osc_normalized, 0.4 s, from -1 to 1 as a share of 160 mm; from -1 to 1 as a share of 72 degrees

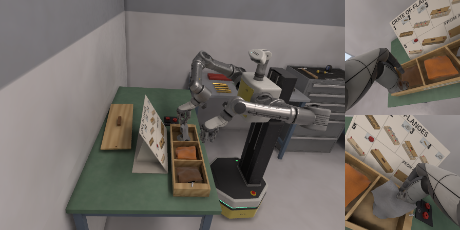R 586 203 136, 1 0 -100, 100 -7 1, 0, tips 17 40 135, 18 56 136, 7 49 68, -11 47 60. L 503 478 212, 0 0 -100, -98 -18 0, 14, tips 15 -29 134, 16 -72 135, 7 -47 80, -11 -43 71. Base. Camera 815 1331 866, -12 -85 -51, -99 10 7

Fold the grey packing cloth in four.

[-0.126, 0.001, 0.278, 0.000, 0.000, 0.000, 1.00, 0.000, 0.000, 0.000, 0.000, 0.000, 0.000, 0.000, 0.000, 0.000, 0.000, 0.000, 0.000, 0.000, 0.000, 0.000, 0.000, 0.000, 0.000, 0.73, 0.000, 0.000, 0.000, 0.000, 0.000, 0.000, 0.000, 0.000, 0.000, 0.000, 0.000, 0.000, 0.000, 0.000, 0.000]
